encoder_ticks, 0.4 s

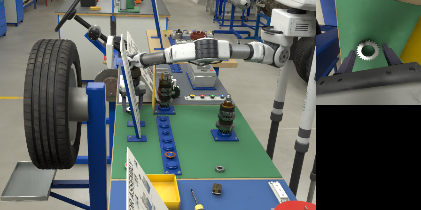R joints -29 99 113 76 74 71 26, 844 -65 26, -1 -1 -100, -93 -36 1, 67. Torso joints 687. Base. Camera 883 1626 748, -8 -92 -38, -100 8 4
1721,3179,3331,2908,2889,2853,2349,67,687,0,0,2048

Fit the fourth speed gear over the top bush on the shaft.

1723,3172,3336,2906,2894,2846,2348,27,687,0,0,2048
